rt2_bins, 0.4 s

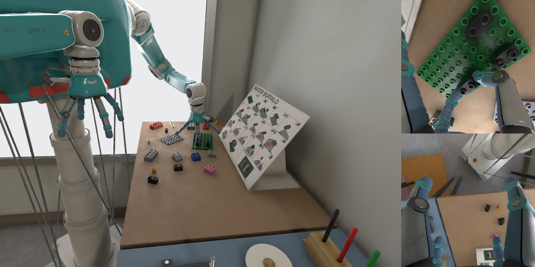R 288 -32 249, 0 0 -100, 0 100 0, 126, tips 0 -73 123, 72 0 123, 0 72 123, -72 0 123. L 199 473 26, 4 11 -99, 64 -76 -5, 25, tips 0 18 123, 98 0 107, 0 -20 121, -98 0 107. Base. Camera 813 -251 478, -58 70 -42, 75 66 6

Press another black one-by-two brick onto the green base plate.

0 128 128 128 128 128 128 0 128 128 128 128 128 128 128 128 128 128 128 128 129 129 126 128 128 128 235 128 128 128 128 128 128 128 128 128 128 128 128 128 128 128
